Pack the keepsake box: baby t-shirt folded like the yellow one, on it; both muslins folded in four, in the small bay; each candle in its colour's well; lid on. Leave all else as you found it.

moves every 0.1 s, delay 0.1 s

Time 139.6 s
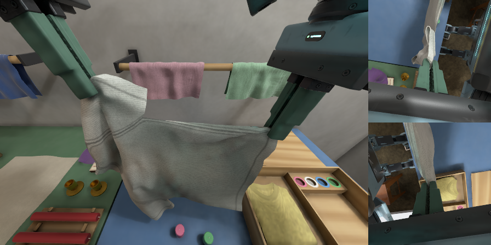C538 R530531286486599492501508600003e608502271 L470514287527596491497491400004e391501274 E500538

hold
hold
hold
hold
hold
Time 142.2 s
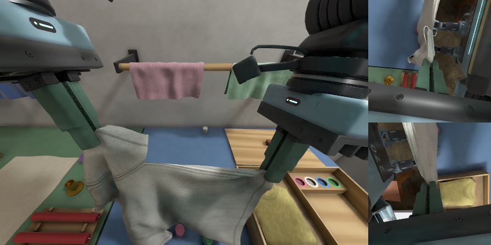C538 R531548280487597479500521598003e611510274 L470530281526594478496478402004e387510276 E500538

R501523523507500498500 L500522523507500504500
R500522523508501498500 L500522523508500504500e502503503
R500522523508501498500 L500522523508499503500
R500522523508500498500 L500522523508499503500
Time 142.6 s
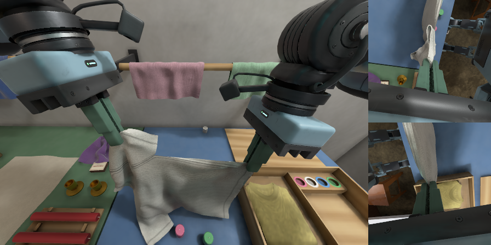C538 R531557290489599489501511599003e610512276 L470539291521597489497489401004e388512278 E500538

R501522523507500498500 L500522523507499504500
R501521522507500498500 L501521522507499504500
R501521522507501498500 L501521521507500503500
R500520521507501498500 L500520520507500503500
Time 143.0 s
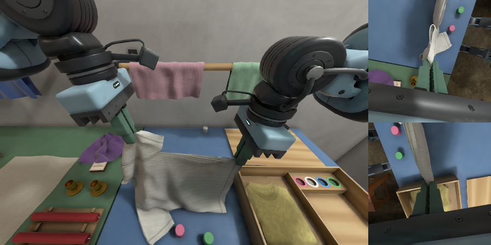C538 R531567299492600499501501600003e609516279 L470549300516599499498499400004e389515281 E500538

R500519520507500499500 L500519519507499503500
R500518518507500499500e498504503 L500518519507499502500e502502502
R501517518507500499500e498504503 L500517518507499502500
R501516517507500499500e498504503 L500516517507500502500
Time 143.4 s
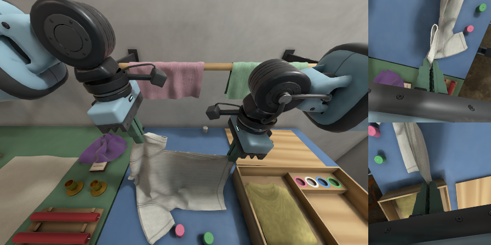C538 R531574308494599509501491600003e608518281 L470557309512599509500509400004e390516282 E500538

R500516516506501499500 L500516516506500502500
R500515515505501499500 L500515515505499502500
R500514514505500499500 L500513513505499502500
R501512512505500499500 L500512512505500502500
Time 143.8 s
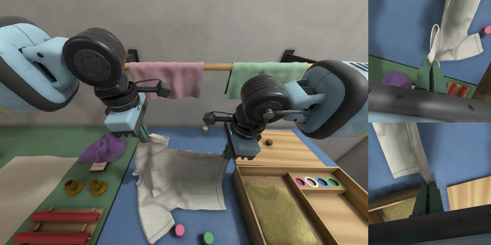C538 R531581314496598517501483599003e607521282 L470563315509598516500517401004e391519284 E500538

R501510510504500499500 L500510510504500502500
R500506506 L500506507
hold
R500500500501500500500 L500500500501500500500
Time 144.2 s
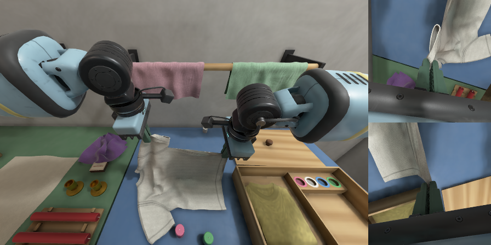C538 R531584317496598520501480598003e606522283 L470566318507598520499520402004e392520285 E500538

hold
hold
hold
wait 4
R500505505501500499500 L500504505502500501500
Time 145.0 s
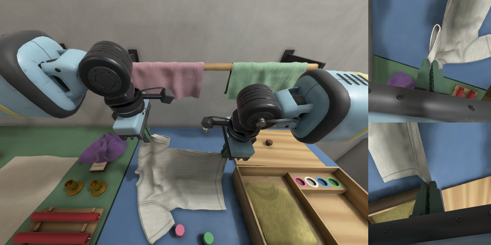C538 R531584317496598521501479598003e606522283 L470566318507598520499521402004e392520285 E500538

R500510510502501499500 L499509509503499501500
R500513512503501499500 L499512512504499502500
R500514513504500499500 L499512513504500502500
R501515514504500499500 L500513514505500502500
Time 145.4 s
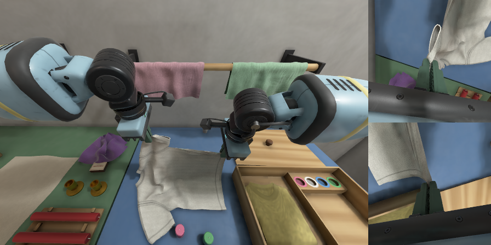C538 R531588320498597523502477597003e605524284 L470569321505597524500524403004e393521285 E500538

R501516515504500499500 L499514515505500502500
R500516516504500499500 L499516516505499502500
R500517516504500498500 L499516516506499502500
R501518517505500499500e494507505 L499518517507500502500
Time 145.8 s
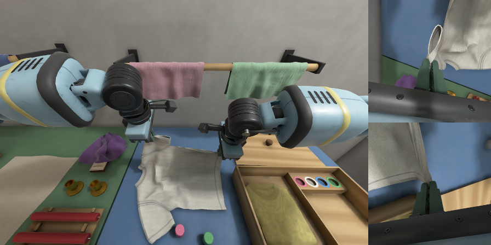C538 R531595327499596529501471596003e603528287 L470576328502595531499531405004e395525288 E500538

R500519519505500500500e495507505 L498518519507500501500e503507503
R500520520504500500500 L498519519507500500500e500508502
R500519519504500499500 L498519518507500500500e500509502
R500517513505500499500 L499521512507500500500
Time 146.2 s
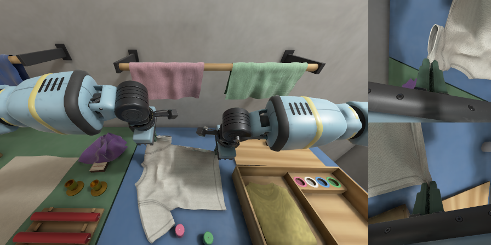C538 R531603334500594534501466594003e601531289 L469584335501592539499539408004e395528289 E500538

R500514506506500500500 L500521505506500500500
R500510501506500500500 L500520499505500500500
R500509499506500500500 L500521495503500500500
R499507498506500500500 L500520491503500500500
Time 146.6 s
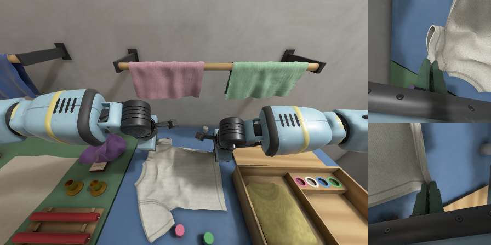C538 R531609338501591542501458591003e600535290 L469593338501588548499548412004e395534289 E500538

R500505496505500500500 L500517487504500500500
R500503494505500500500 L500515482504500500500
R500503492505500500500 L501513478503500500500e497505499
R500503491505500500500 L501513477503500500500e500505500
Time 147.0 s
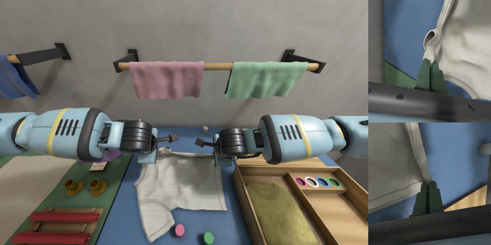C538 R531611336500587549501451587003e601537290 L469601332501585552499552415004e394537289 E500538

R500502492505500500500 L501513478503500500500
R500503492505500500500 L501513480503500500500
R500502493505500500500 L500512483503500500500
R500503494504500500500 L500512483503500500500
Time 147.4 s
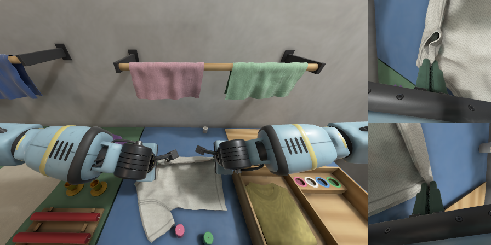C538 R531612332500583555501445583003e602539289 L469606323501583556499556417004e394541290 E500538

R500503494503500500500 L500511484504500500500
R500503494503500500500 L501511486503500500500
R500503495504501499500 L501510487503500500500
R500502495 L500509488
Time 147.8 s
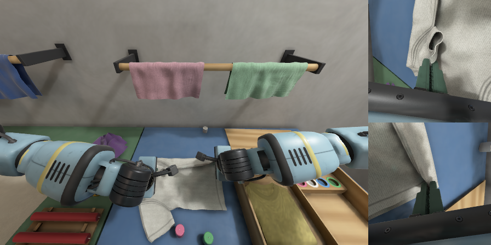C538 R531614330500581559501441581003e602541289 L469611316501580560499560420004e395546290 E500538

R499502495503500500500 L500507489502500500500e504504502
hold
L501501498
hold
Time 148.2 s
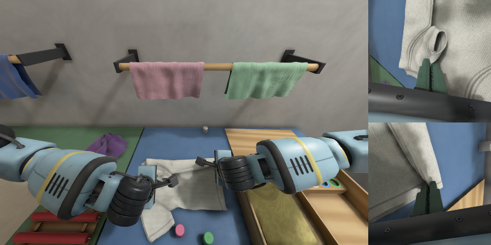C538 R531614328501579562501438579003e601542290 L469613312501579562499562421004e396547291 E500538

hold
hold
hold
R501500502 L499500504499500500500
R501500504500500500511 L499500507498500500510
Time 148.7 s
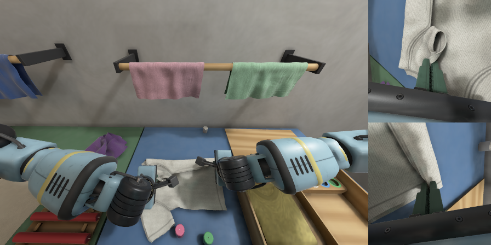C538 R531614328501579562501438579003e602542290 L470614313501579561499561421004e396547291 E500538

L500500506498500500500
R500499501500500500518e498494501 L500500502498500500513
R500498498499500500500e500494500 L500500498496500500500
R499498496498500500500 L500500495494500500500
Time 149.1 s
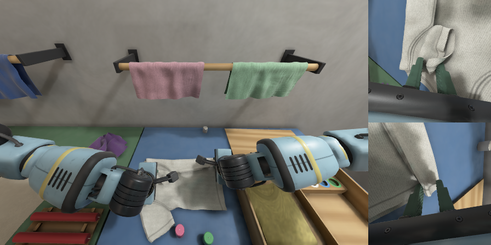C538 R531614329501579562501438579024e601541290 L469614314501581558499558419024e395546290 E500538

R499499495496500500500 L501500494494500500500
R499499495495500500500 L501500494494500500500
R500498495495500500500 L500499493493500500500
R500498493494500500500 L500499492492500500500
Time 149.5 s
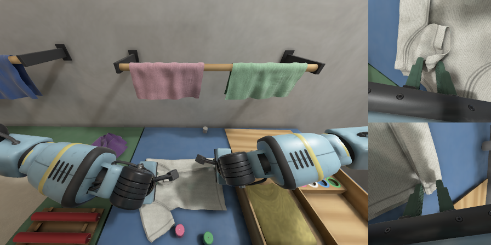C538 R531614327501583556501444583024e602540289 L470614311501587549499549413024e395545290 E500538

R500498491493500500500 L500500491492500500500
R500498490493500500500 L501500489491500500503
R500497487491500500500 L501498486490500500500
R500495485489500501503 L502495485489500500500
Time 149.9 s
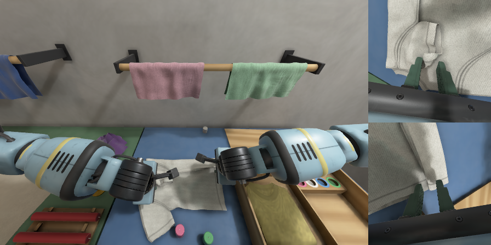C538 R531613322501589546501454589024e602538289 L470613306501593537499537407027e394544290 E500538

R499491482487500501500 L503492482488500500500
R498490479486500500500 L505489480488500501506
R498490476486500500500e500488499 L505488478488500501500
R498491475486500500503 L505490477487500500500e504491502
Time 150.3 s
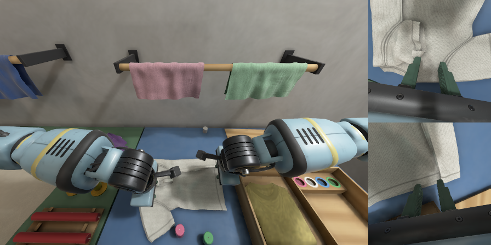C538 R530608313500596528501472596027e603533288 L472609298500598520499520402033e395541290 E500538

R499495475487500500500 L505495474489500500500e504496502
R499500475489500500500 L506498474492500500500e506500503
R499505474490500500500 L506504471493500500500e508505504
R498507475491500500500 L506507471494500500500e508507504
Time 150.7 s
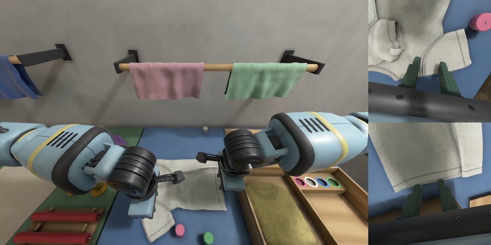C538 R530608302501599511501489599030e603532288 L474608286500600507499507400033e398541291 E500538

R498508477492500501500 L505508473495500500500e508507504
R499509480493500501500 L504509477496500500500
R500511484494500500500 L503511482497500500500
R500510489 L502510486
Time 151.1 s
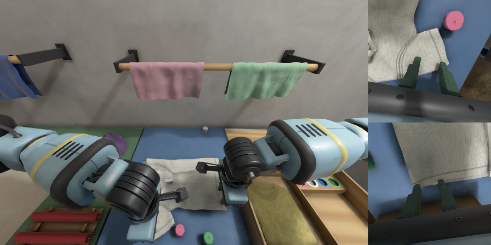C538 R529611294500600502501498600030e603535288 L476611277500600501499501400033e400543293 E500538

R499511492 L500511491499500500500
R499511496 L500511495
R500510498 L500510497
R501508500 L500508499
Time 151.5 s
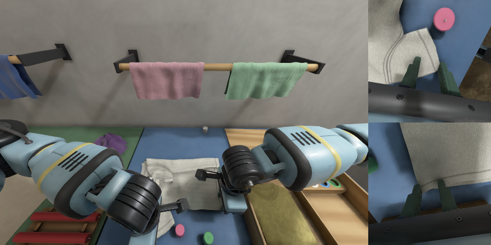C538 R529616291500600500501500600030e603538289 L476616274500600500499500400033e402547293 E500538

R501507500 L500506500
R500506500 L500505500
hold
hold
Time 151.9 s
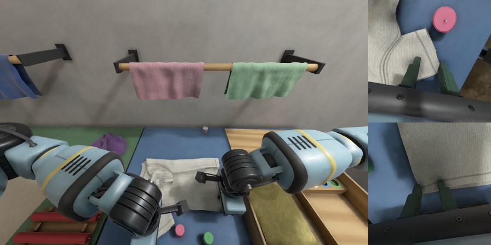C538 R529618291500600500501500600030e603540289 L476618274500600500499500400033e402549294 E500538

R500501502500500500496 L500502502500500500497
R500501503500500500491 L500502503500500500492
R500501503 L500502504
R500502503499500500497 L500502504500500500490
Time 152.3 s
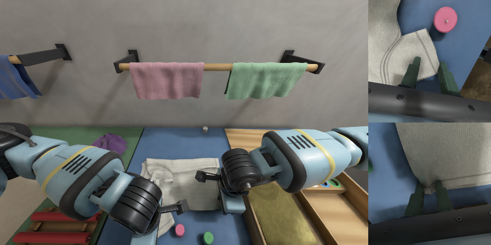C538 R529618292500600500501500600021e603540289 L476618274500600500499500400033e402549294 E500538

R500502503 L500502504
R500501503500500500496 L500502504500500500490
R500501504 L500502504
R500501503500500500497 L500502503500500500497
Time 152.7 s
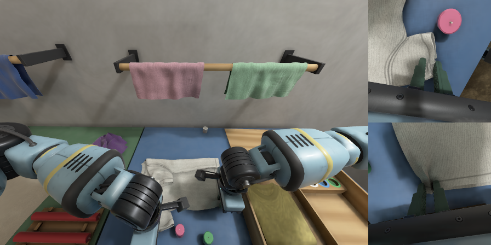C538 R529618293500600500501500600014e602540289 L476618275500600500499500400015e402549293 E500538

R500501503 L500502504
R500501503500500500497 L499502504500500500497
R501501503 L499502504
R501501503500500500497 L499502503500499500497
